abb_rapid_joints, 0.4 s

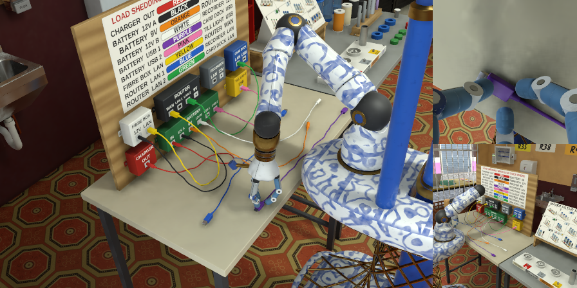R joints 17 58 78 138 100 -50 26, 264 265 23, -1 17 -98, 0 -98 -17, 25, tips 0 -21 146, 18 10 146, -17 10 146. Torso joints 556. Base. Camera -273 1089 975, 52 -61 -60, -80 -60 -8
MoveAbsJ [17.4,58.4,78.3,138.4,100.2,-50.2,26.0], vmax, fine, tool0;
g_MoveTo 24.8;
Set_thumb [0.0,-20.7,146.3];
Set_index [17.6,10.1,146.3];
Set_middle [-17.4,10.2,146.2];
Set_torso [555.6];
Set_base [0.0,0.0,0.0];

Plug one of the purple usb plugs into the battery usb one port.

MoveAbsJ [17.1,58.4,77.8,138.7,99.5,-49.9,26.6], vmax, fine, tool0;
g_MoveTo 25.3;
Set_thumb [0.0,-21.0,146.4];
Set_index [17.9,10.2,146.2];
Set_middle [-17.6,10.2,146.2];
Set_base [0.2,0.0,0.0];
